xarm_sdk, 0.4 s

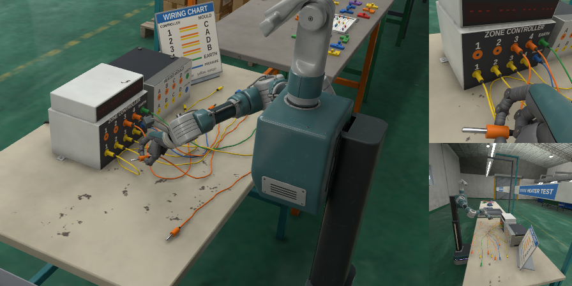R 540 -146 959, 34 28 -90, 64 -77 0, 2, tips 16 34 106, 24 57 108, 7 44 64, -10 41 57, -21 41 52. Base. Camera -223 1110 1948, 33 -78 -53, -90 -43 7
arm.set_servo_cartesian([539.8, -146.0, 959.0, -179.8, -26.3, 39.5])
arm.set_gripper_position(14)
arm.move_thumb(15.6, 34.1, 106.3)
arm.move_index(24.5, 57.3, 107.7)
arm.move_middle(6.6, 44.1, 64.1)
arm.move_ring(-9.7, 41.2, 57.0)
arm.move_little(-21.5, 40.6, 51.7)
base.move(0.0, 0.0, 0.0)

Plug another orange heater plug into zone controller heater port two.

arm.set_servo_cartesian([593.9, -217.0, 976.2, -181.1, -25.0, 15.6])
arm.set_gripper_position(0)
arm.move_thumb(20.0, 47.0, 98.7)
arm.move_index(20.7, 45.0, 100.4)
arm.move_middle(6.6, 45.1, 62.5)
arm.move_ring(-10.6, 42.7, 55.6)
arm.move_little(-21.1, 40.6, 51.8)
base.move(-0.1, 0.0, 0.0)
